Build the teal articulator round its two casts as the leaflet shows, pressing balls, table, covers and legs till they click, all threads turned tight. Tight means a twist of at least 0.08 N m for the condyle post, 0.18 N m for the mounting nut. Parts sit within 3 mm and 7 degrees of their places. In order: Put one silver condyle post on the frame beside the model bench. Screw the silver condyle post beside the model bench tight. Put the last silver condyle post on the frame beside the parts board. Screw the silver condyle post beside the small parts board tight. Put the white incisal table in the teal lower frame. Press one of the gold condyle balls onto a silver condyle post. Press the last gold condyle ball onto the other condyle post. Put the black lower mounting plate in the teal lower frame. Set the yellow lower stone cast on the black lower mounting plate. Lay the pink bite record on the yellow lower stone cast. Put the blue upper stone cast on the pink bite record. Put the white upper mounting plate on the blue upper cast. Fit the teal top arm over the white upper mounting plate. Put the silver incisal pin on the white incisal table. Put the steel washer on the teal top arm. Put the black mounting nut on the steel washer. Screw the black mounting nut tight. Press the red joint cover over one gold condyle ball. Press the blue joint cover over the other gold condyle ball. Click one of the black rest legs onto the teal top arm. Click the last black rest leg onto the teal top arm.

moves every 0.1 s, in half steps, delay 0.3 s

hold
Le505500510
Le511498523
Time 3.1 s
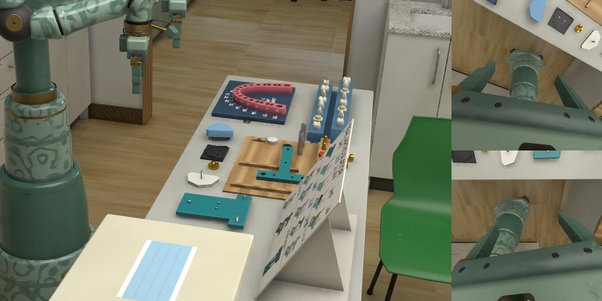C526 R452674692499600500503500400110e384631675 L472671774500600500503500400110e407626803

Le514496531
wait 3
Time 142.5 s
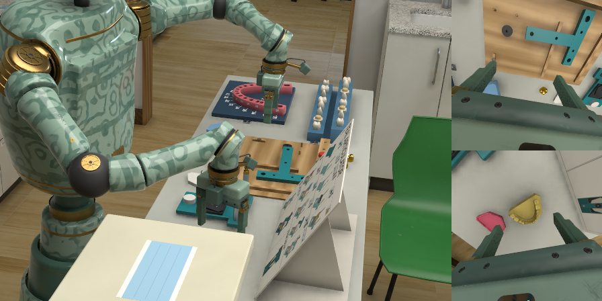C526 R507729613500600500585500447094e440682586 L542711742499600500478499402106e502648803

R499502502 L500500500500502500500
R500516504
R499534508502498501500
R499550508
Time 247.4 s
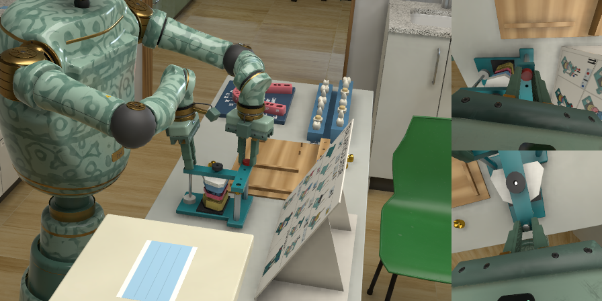C526 R487717667516599497480500402019e460659599 L523717673500600500590500456020e517673745

R500510500 L497510501
R500514500 L497514501
R501518498 L500518500
R501522498 L500522500
R501524498e496526500 L500524500
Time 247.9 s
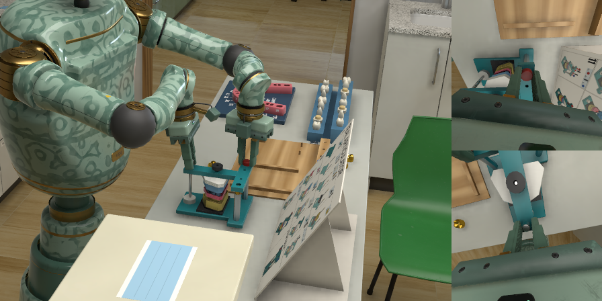C526 R487717667517599497480500402019e460659599 L523717673500600499589500455020e517674745

L500526500
R503524497
hold
hold
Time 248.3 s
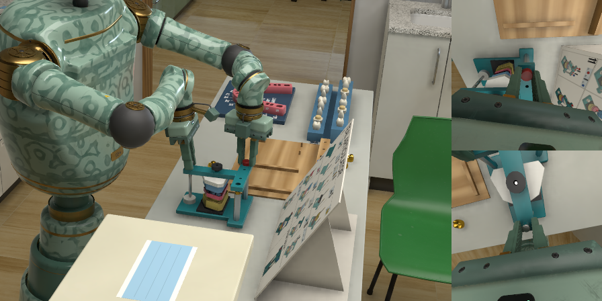C526 R487718668517598496480500402019e460660599 L522717673501600499589499455020e517674745

R501510496 L500514500
R501498496 L500504500503500503517
R501496498 L500502500
L500500500
hold
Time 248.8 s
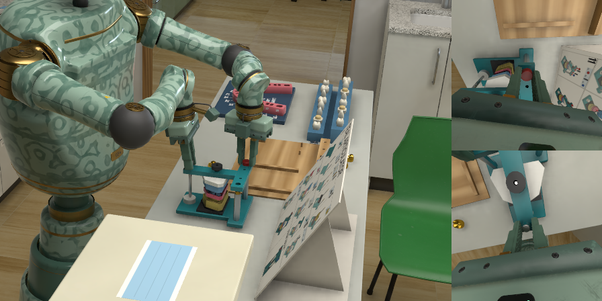C526 R487717668517599496480500402019e460660599 L522717673501600499589499455020e517674745

hold
hold
L497488501
R500500500 L502474505498494499500
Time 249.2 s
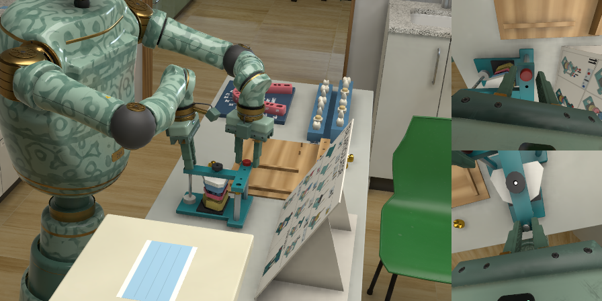C526 R487717667516599497480500402019e460660599 L523717673500600500589500455037e517673745

L526468522500466500500
L552472545500434500500
L572482563500416500500
L583494574500416500500
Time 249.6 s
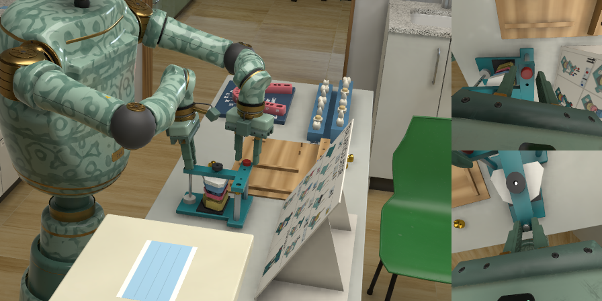C526 R487717667516599497480500402019e460660599 L523714674500600499590500456037e518671746

L590500579500420500500
L592504579500426500500
L592510579500436500500
L589516576500446500500
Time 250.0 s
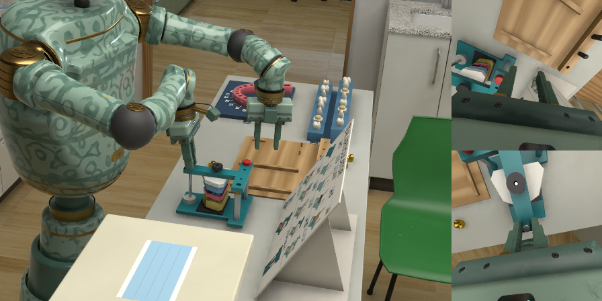C526 R487717667516599497480500402019e460660599 L537711686500600500599500511037e519665756

L589524576503456499500
L586536573503464499500
L576556565501474498500
L563572555501484498500
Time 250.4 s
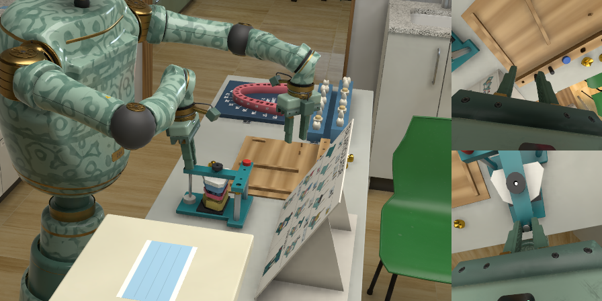C526 R487717667516599497480500402019e460660599 L558713703499600499582501558037e519664764

L539568534501492498500
L517552513
L504530501
hold
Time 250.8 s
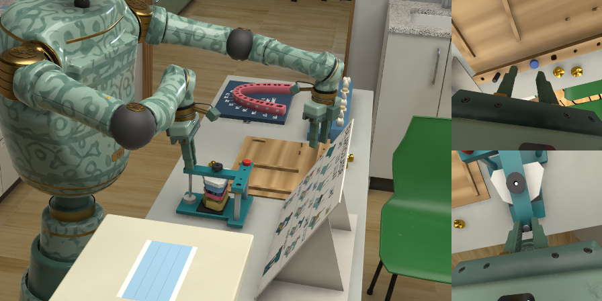C526 R487717667516599497480500402019e460660599 L574724718499600500567501574037e518668763

hold
hold
L498514499
L500526500
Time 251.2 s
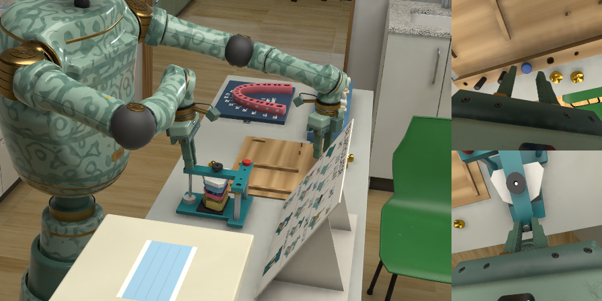C526 R487717667516599497480500402019e460660599 L577732720499600500566500575037e517671761

L500528500
L500522500
L498514499
L498504499
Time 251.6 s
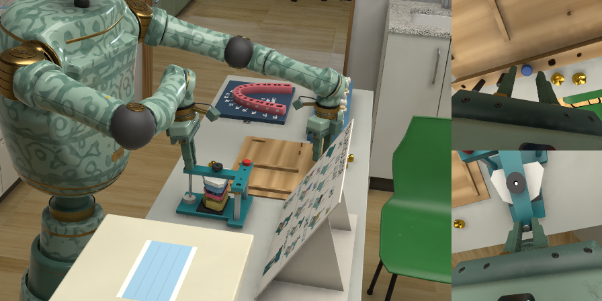C526 R487717667516599497480500402019e460660599 L577735720500600500567500575037e517673760

hold
L500498500500498500463
hold
hold
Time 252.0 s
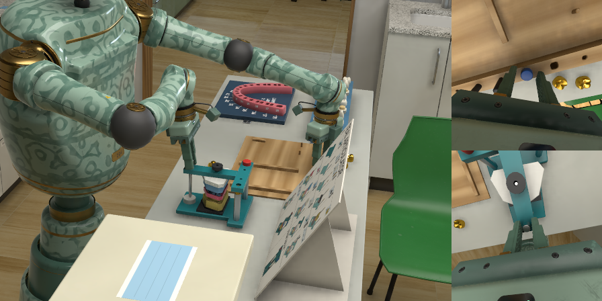C526 R487717667516599497480500402019e460660599 L577738719500600500567500575037e517674759

hold
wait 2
L498494499
L498484499500496500500
L495462496500470500500
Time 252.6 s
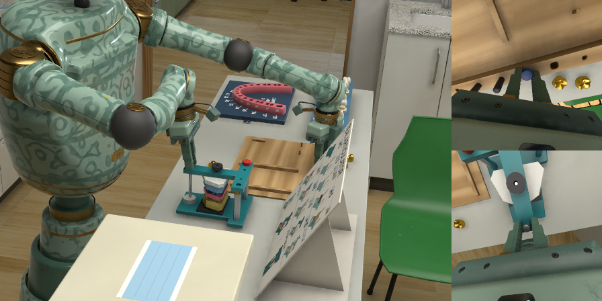C526 R487717667516599497480500402019e460660599 L577738719500600500566500575020e517674759

L489442489500440500500e506468517
L476432472500418500500e509460516
L462430454500406500500
L447438437499402502500
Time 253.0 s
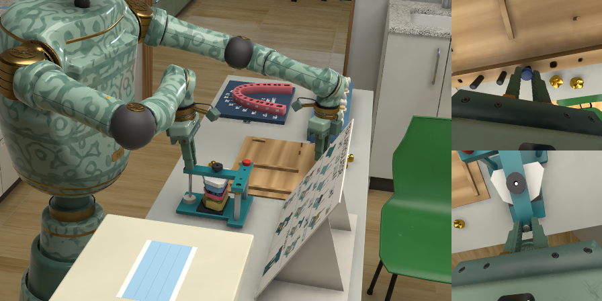C526 R487717667516599497480500402019e460660599 L576732719500600500553500585020e517672760

L434448424499400502500
L426462413499404502500
L421472404499408502500
L418480401499414502500
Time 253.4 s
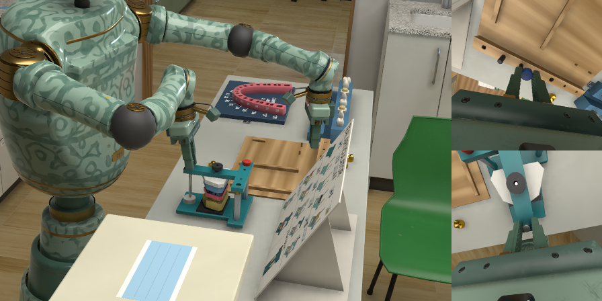C526 R487717667516599497480500402019e460660599 L567718708501600500485500599020e519664763

L414486398499422502500
L414492398499432502500
L418496401499442502500
L416496400499452502500
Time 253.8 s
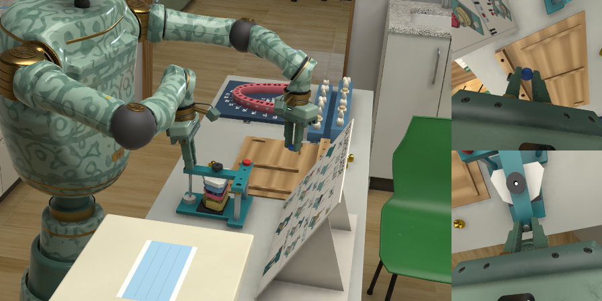C526 R487717667516599497480500402019e460660599 L550713687500600500427500568020e520658755

L416498400499460502500
L418498401498472499500
L424500407498482499500
L441506429498490499500
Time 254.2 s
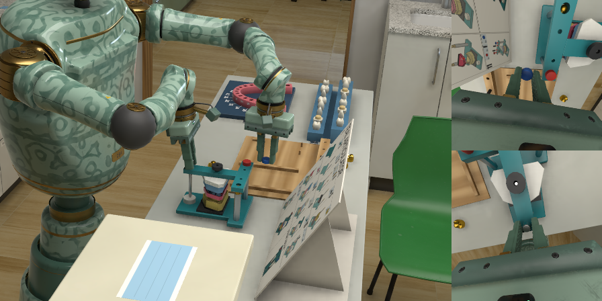C526 R487717667516599497480500402019e460660599 L532712665500600500406500533020e520653739

L463514456
L484512481
L495504496499500502500
hold
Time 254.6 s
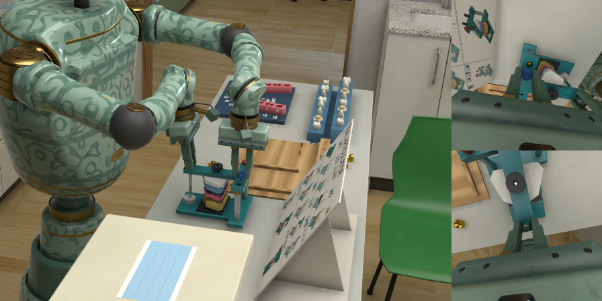C526 R487717667516599497480500402019e460660599 L517713648500600500402500521020e514652721

hold
hold
L502502501
L506506502
L504508501
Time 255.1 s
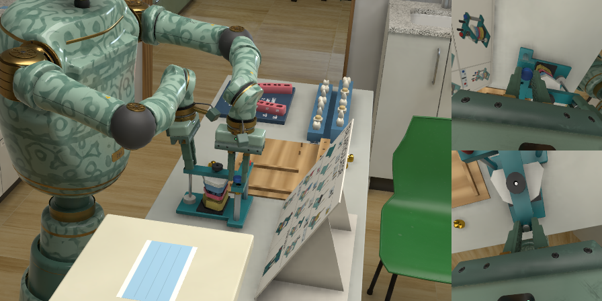C526 R487717667516599497480500402019e460660599 L516714646499600500402499521020e513653719

L499508502
L499508502
L500508500
hold
